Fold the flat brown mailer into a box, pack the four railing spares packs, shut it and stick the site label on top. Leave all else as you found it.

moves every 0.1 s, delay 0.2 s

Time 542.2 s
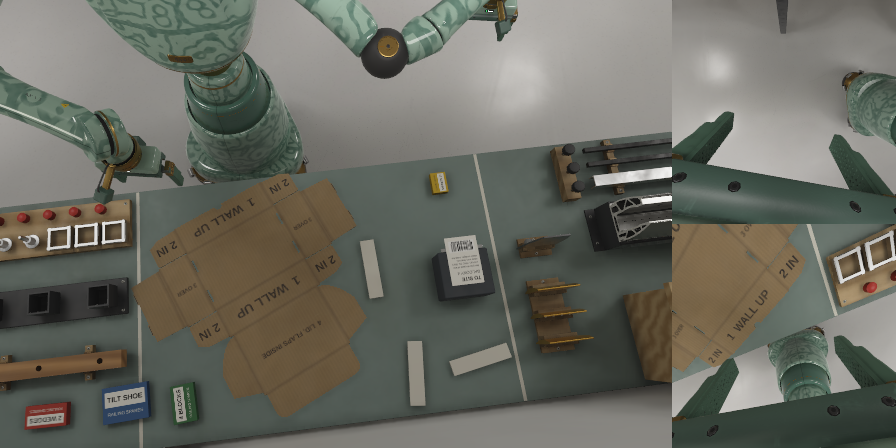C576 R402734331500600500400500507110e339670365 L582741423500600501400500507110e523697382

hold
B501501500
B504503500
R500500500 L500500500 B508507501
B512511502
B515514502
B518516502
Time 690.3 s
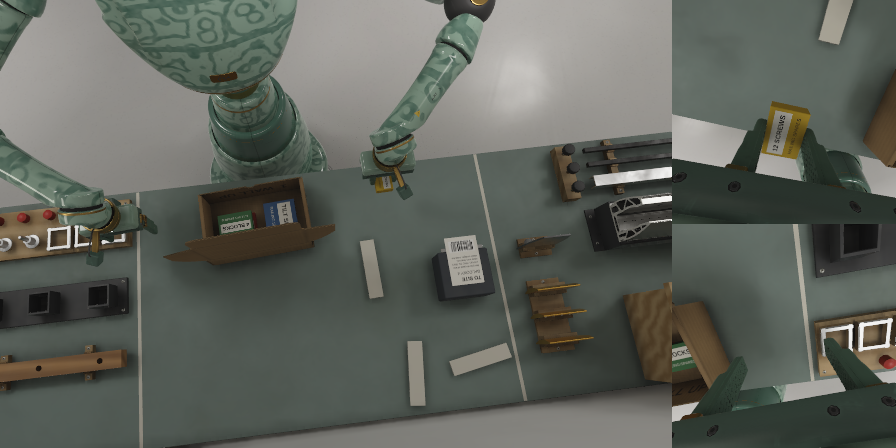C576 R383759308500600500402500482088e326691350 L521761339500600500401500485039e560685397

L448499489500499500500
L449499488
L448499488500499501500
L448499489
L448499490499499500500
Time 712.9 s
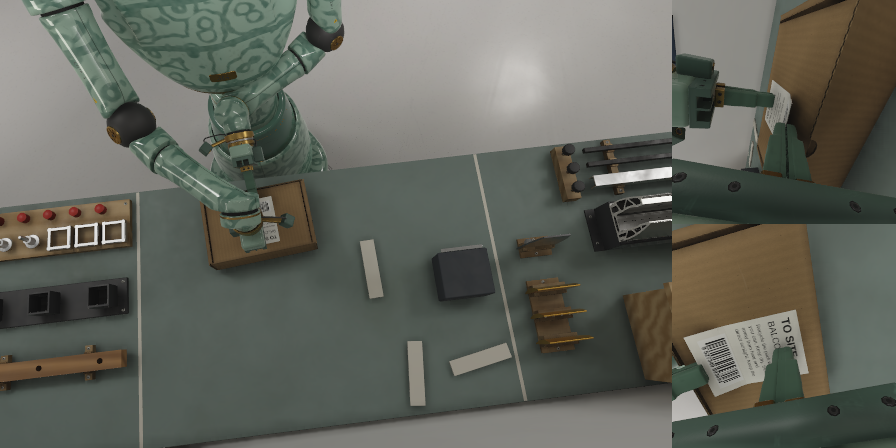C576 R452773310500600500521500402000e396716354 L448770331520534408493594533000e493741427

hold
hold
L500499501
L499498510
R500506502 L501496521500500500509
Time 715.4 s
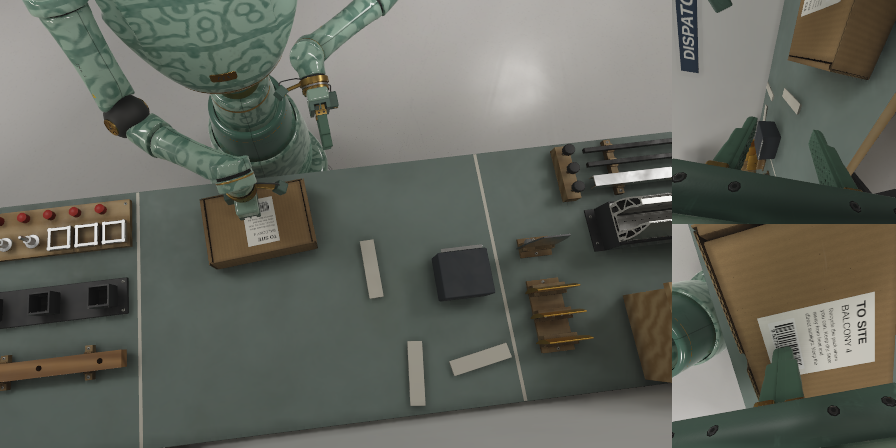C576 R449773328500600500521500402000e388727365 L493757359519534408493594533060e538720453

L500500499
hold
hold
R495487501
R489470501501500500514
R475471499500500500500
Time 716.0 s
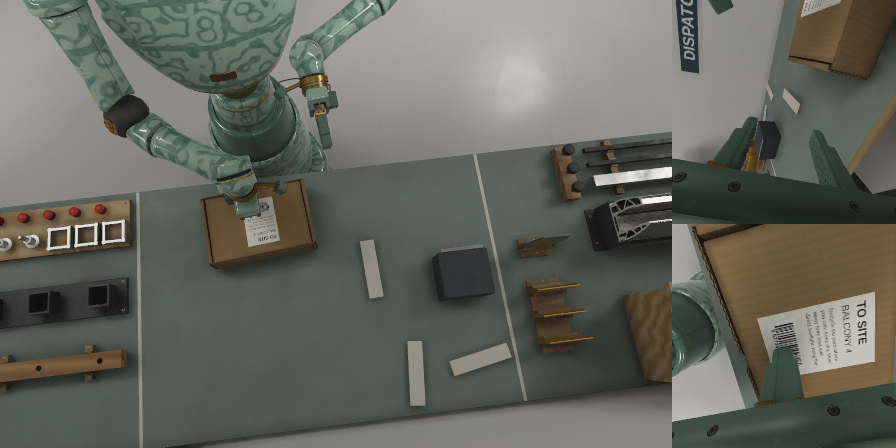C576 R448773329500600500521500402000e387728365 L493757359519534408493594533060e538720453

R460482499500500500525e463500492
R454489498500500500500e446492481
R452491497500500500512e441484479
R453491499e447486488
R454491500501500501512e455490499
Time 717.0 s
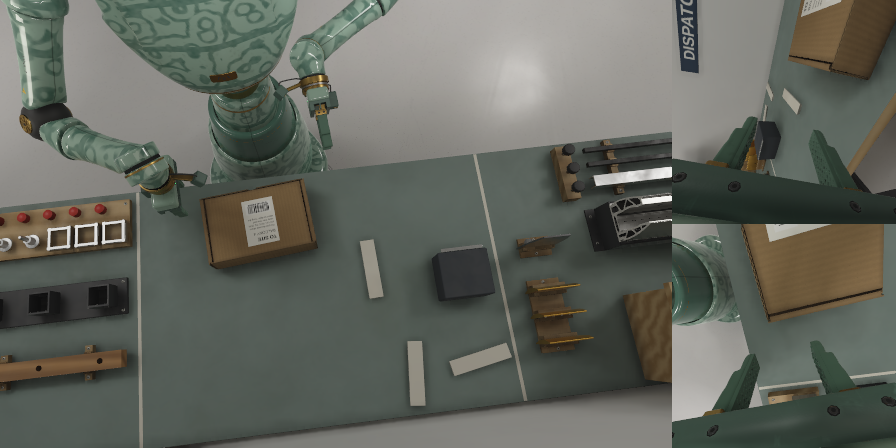C576 R405757327501600499521499402060e342720363 L493757359519534408493594533060e538720453

R491498500e494497501
hold
hold
hold
hold
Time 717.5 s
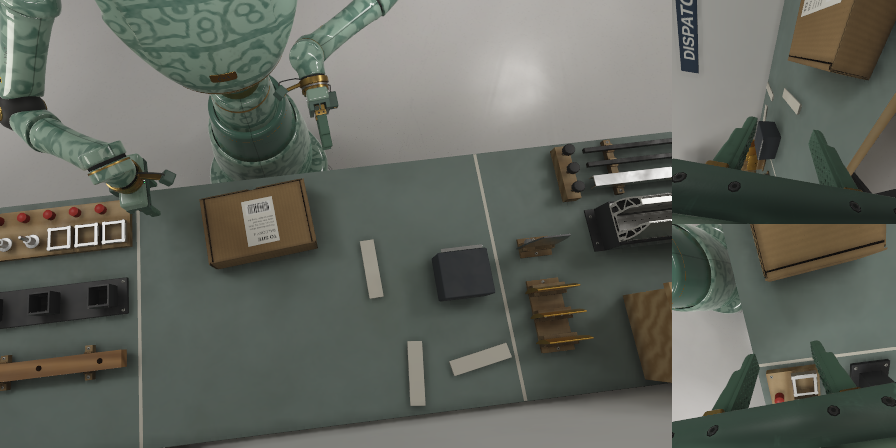C576 R395755327500600500521500402060e336718365 L493757359519534408493594533060e538720453

hold
hold
hold
hold
hold
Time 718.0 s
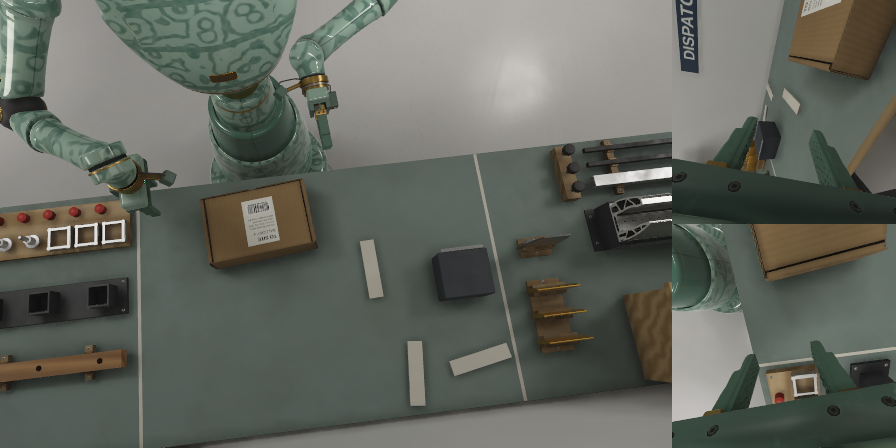C576 R395755327500600500521500402060e336718365 L493757359519534408493594533060e538720453

hold
hold
hold
hold
hold
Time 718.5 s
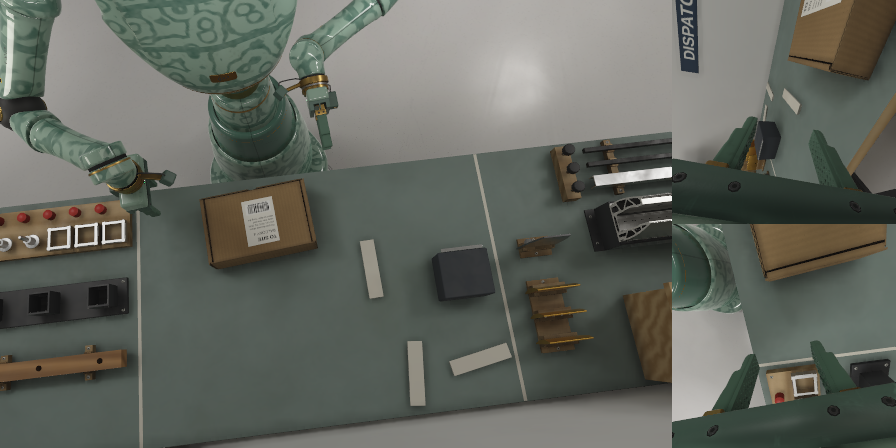C576 R395755327500600500521500402060e336718365 L493757359519534408493594533060e538720453

done
